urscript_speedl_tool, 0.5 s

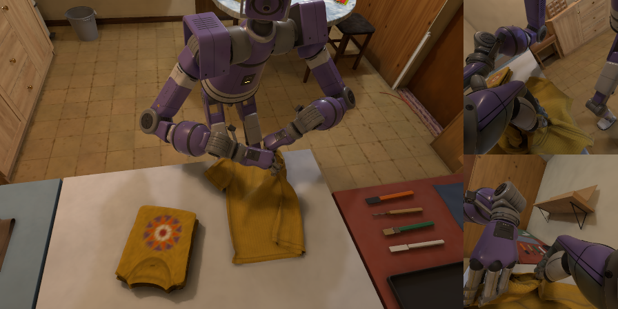R 189 776 561, 58 81 11, 77 -50 -39, 0, tips 13 45 124, 20 50 126, 4 51 126, -13 47 122. L 193 832 665, -1 100 5, 97 -1 22, 0, tips 14 -40 125, 22 -50 126, 2 -48 125, -13 -47 122. Base. Camera 1695, 4 79 62, 100 -5 0

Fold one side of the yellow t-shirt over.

speedl(in_tool([-0.025, -0.048, 0.012, 0.07, -0.04, -0.07]), a=5) # right
rq_move(255) # right
set_thumb([0.000, 0.000, 0.000]) # right
set_index([0.000, 0.000, 0.000]) # right
set_middle([0.000, 0.000, 0.000]) # right
set_ring([0.000, 0.000, 0.000]) # right
speedl(in_tool([0.033, -0.011, 0.001, 0.00, 0.03, 0.00]), a=5) # left
rq_move(254) # left
set_thumb([0.000, 0.000, 0.000]) # left
set_index([0.000, 0.000, 0.000]) # left
set_middle([0.000, 0.000, 0.000]) # left
set_ring([0.000, 0.000, 0.000]) # left
set_base([0.000, 0.000, 0.000])
